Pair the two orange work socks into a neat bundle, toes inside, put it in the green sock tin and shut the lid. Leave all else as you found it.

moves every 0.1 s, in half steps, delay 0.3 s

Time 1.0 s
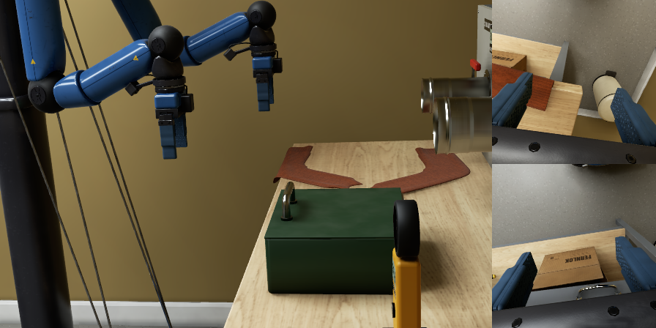C515 R457598634500600500514500599094e386564661 L509592720500600500513500599094e439555751

hold
B501500500
B504499500
L500500500 B509497500
B513495500
B517494499
B521494499
B524493499
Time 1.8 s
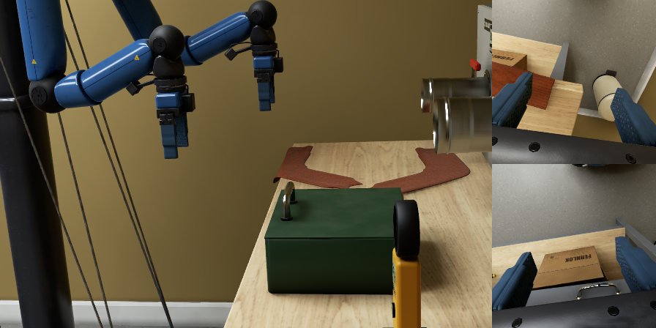C515 R459597634500600500514500599094e389564660 L511591719500600500513500599094e442555750

B527491500
B530490500
B532490499
B534489499
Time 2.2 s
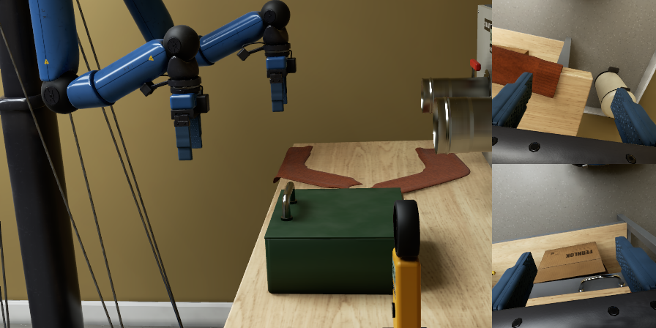C515 R470598628500600500514500599094e399564655 L522592714500600500514500599094e452555745

B536488499
B537488499
B538488499
B538488499
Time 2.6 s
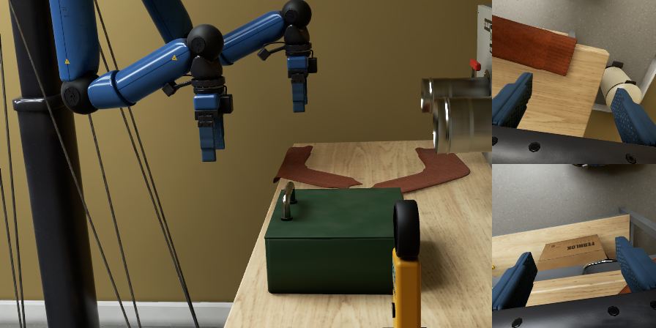C515 R484598621500600500514500599094e413564648 L536592706500600500514500599094e467555738

B537488499
B536488499
B535489499
B534489499
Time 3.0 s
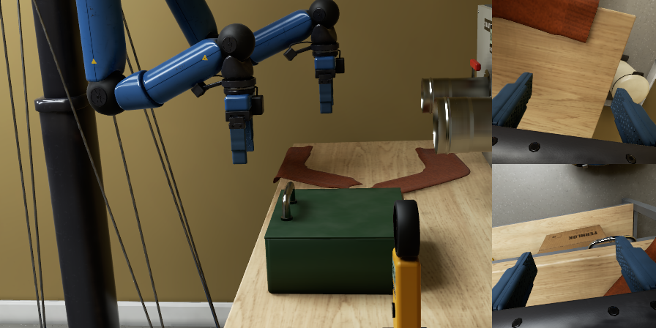C515 R498598614500600500514500599094e429564640 L550592699500600500514500599094e483555730

B532490499
B529491500
B525492500
B522493499
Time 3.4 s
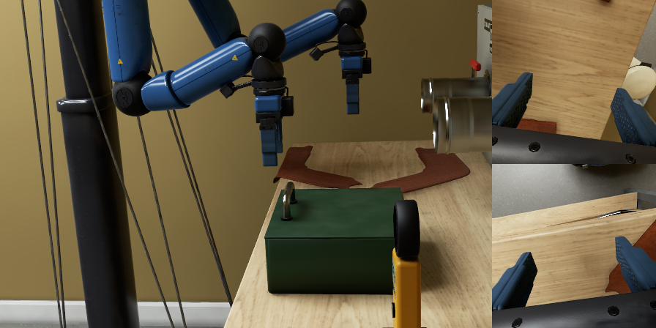C515 R512598606500600500515500599094e443564633 L565592691500600500514500599094e497555723

B519494499
B515495500
B511496500
B507498500
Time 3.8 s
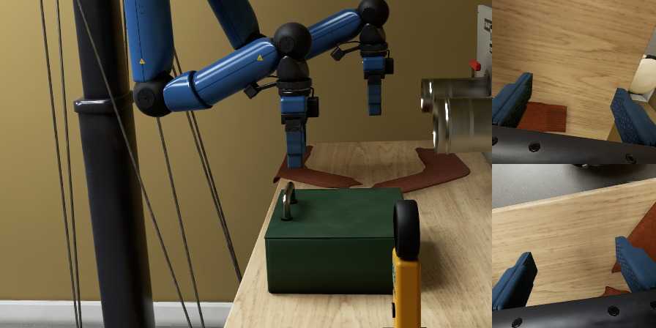C515 R523598601500600500515500599094e453564629 L576592686500600500515500599094e507555718

hold
hold
hold
hold
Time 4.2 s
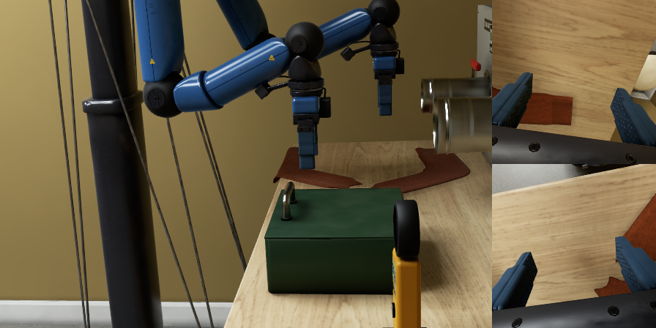C515 R527598599500600500515500599094e456564627 L580592684500600501515500599094e510555716

hold
hold
R521508536498520497486 L476508502498526497492
R539514575497542495472 L450514506497554495484
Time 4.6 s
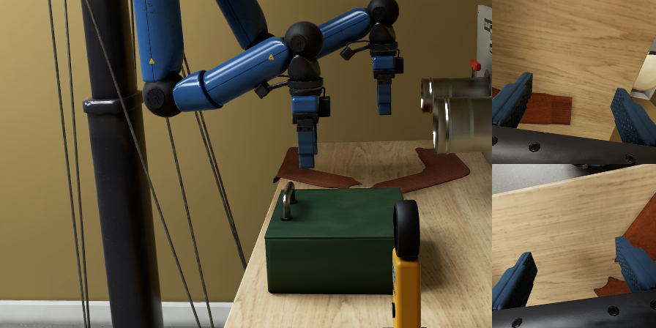C515 R526597600500600500515500599094e456564627 L579591685500600500514500599094e510555716

R542514589499548498500 L439516510498562492500
R540512590501550502465 L439514510498562492476
R543514591499550503500 L439516510500562500500
R547516589501550502480 L440518509503562505482
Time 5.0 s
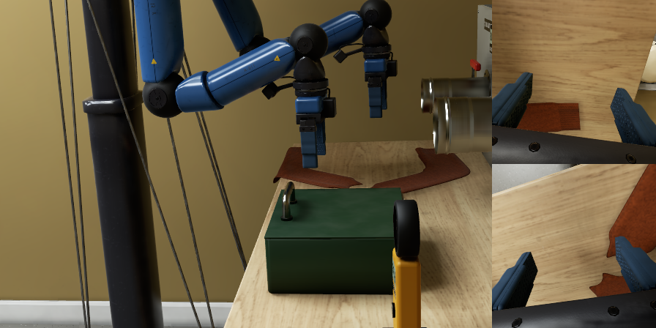C515 R533600612501600498538501592073e457564626 L571594685503600498545500589094e500560720

R548516588500550500500 L442518508504562502500
R543514582500546500500 L441518506503562501492
R525508550500528500500 L438516508501562502500
R506500518 L439516510500560500492
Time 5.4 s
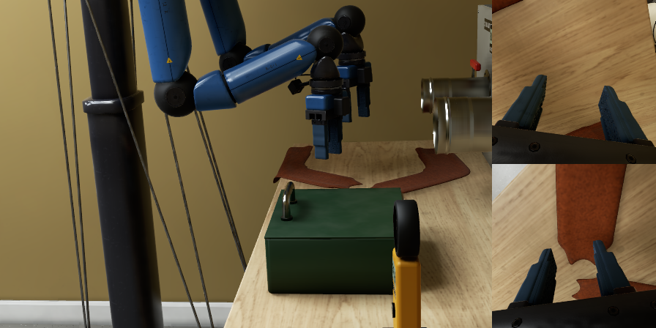C515 R541603629499600498567502575038e466564627 L559597687502600498577500563062e489563725

R499498503 L438516508501560502500
L438516508503562505492
R500500500502500499500 L438516508503562505500
R502500499 L445514509501558502500
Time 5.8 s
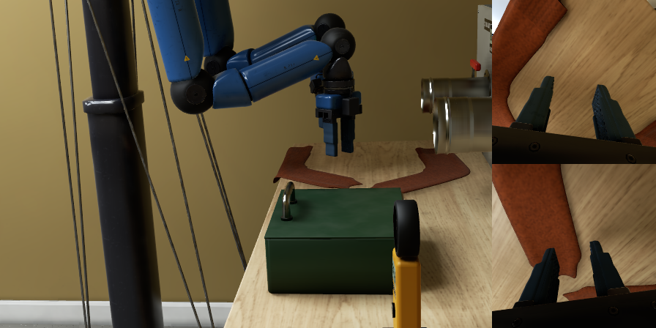C515 R546604638499600497578503562038e470563628 L546601689501600498598500521046e478564731

L468508505500536500500
L490504503
hold
L500500500
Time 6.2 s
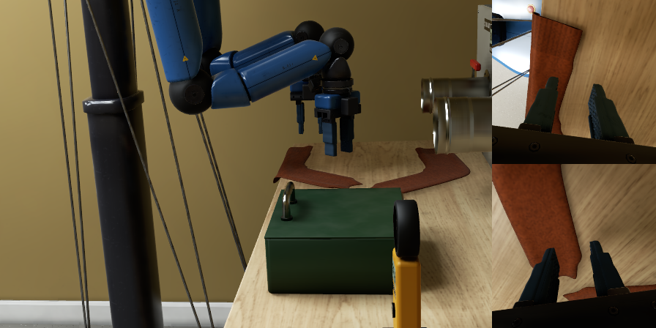C515 R546605638499600498578502562038e469564628 L533604691498600500597502476038e470564736

R500502500 L499502498
R498518501499500503500 L497518499501500502500
R494536501 L495536503502500503500
R494544501499500503500 L495542503502500503500
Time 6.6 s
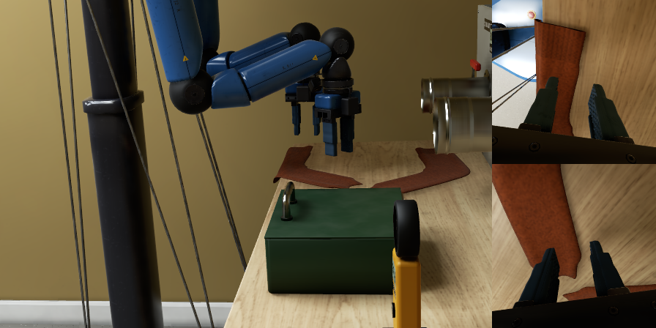C515 R546605638499600498578502562038e469564628 L532605691498600500597502476038e470564736

R495542503499500503500 L495540503
R497524502 L497524502501500502500
hold
L500500500
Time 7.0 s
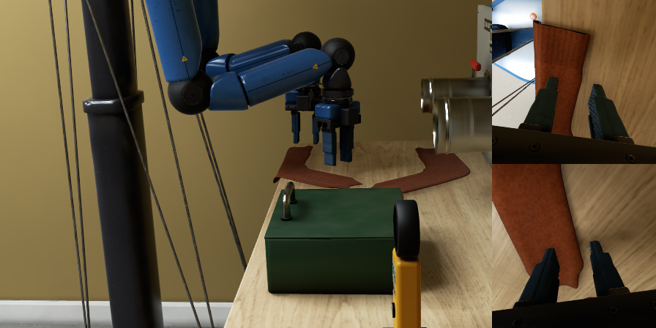C515 R545612638497600497578504562038e468564628 L532612691496600501597504475038e469564736

hold
R500500500 L500500500
R500504500 L500504500
R500510500 L500508500
R500512500 L500510500
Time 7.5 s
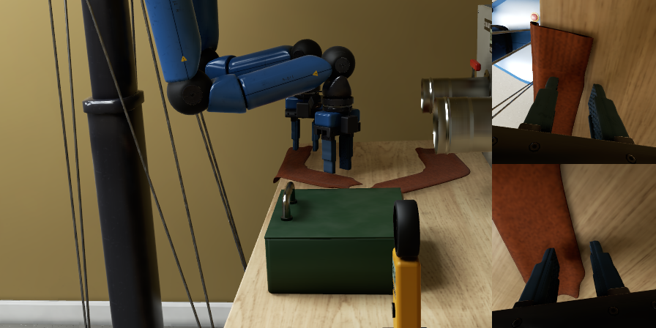C515 R545614638497600497578505562038e468564628 L531615692495600502597505475038e469564736

R500510500 L500510500
R500510500 L500512500
R500510500 L500512500
R500510500 L500510500
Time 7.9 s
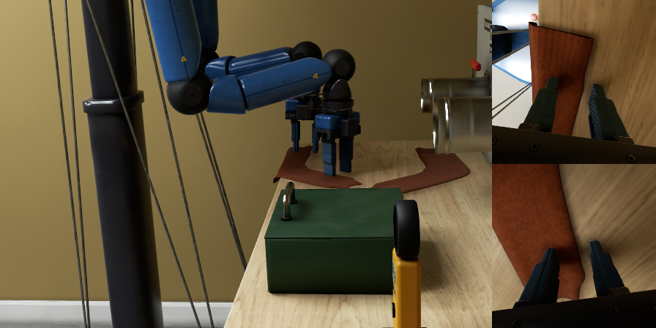C515 R545617638496600497578505562038e468564628 L531616692495600502597505475038e469564736

R500498500 L500500500
hold
hold
hold
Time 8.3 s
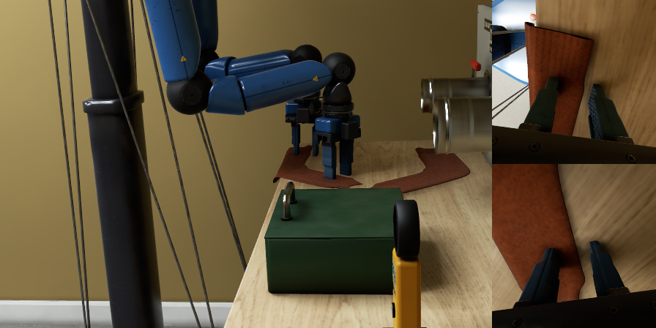C515 R545617638497600497578504562038e468564628 L531618692495600502597505475038e469564736

R498500501
hold
L500500500
R498502501 L498502501
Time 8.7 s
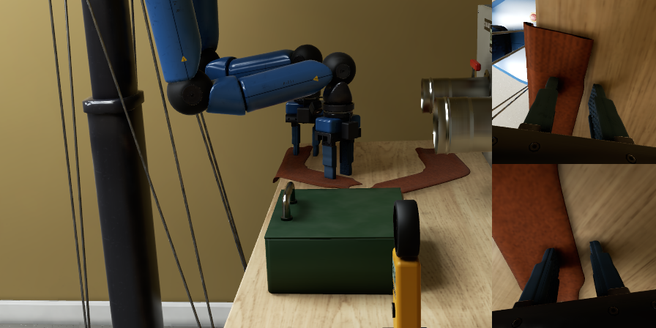C515 R545618639497600497578505562038e468564628 L531618692495600502597505475038e469564736

R497506502501500502462 L498506501500500500462
hold
L497506502
R498506501
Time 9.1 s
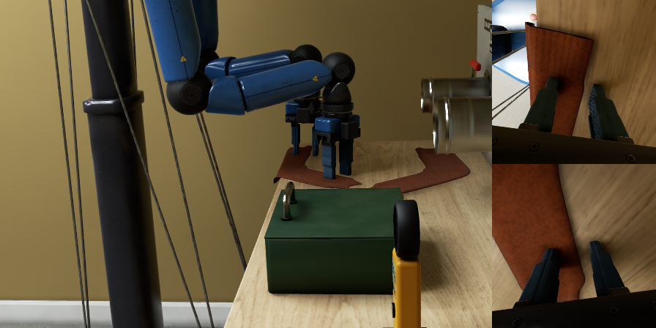C515 R545618639497600497578505562038e468564628 L531618692495600502597505475038e469564737

L498506501
hold
R502506499500500500500
hold
